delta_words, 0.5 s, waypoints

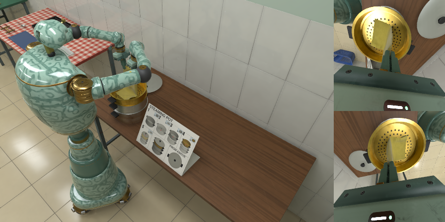R -228 1074 1398, -17 98 9, -66 -4 -75, 3. L -305 1082 1470, 11 98 -17, 66 6 75, 2. Base. Camera 1462, -1 72 69, 100 1 0

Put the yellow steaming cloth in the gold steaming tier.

R right 46 down 66 away 48 cw 1 close 3 L right 46 down 66 away 48 tipright 1 close 2 B500500500
